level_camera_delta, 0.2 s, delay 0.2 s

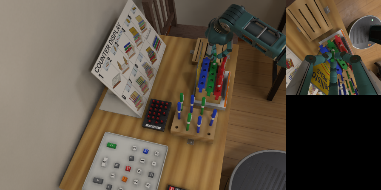R 200 779 709, 2 100 0, 24 -1 -97, 10, tips 0 -13 152, 11 6 151, -11 6 152. Base. Camera 936, -9 82 57, 99 11 0

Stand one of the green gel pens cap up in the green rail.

R500497500500500500505t500497500i502501500m497501500
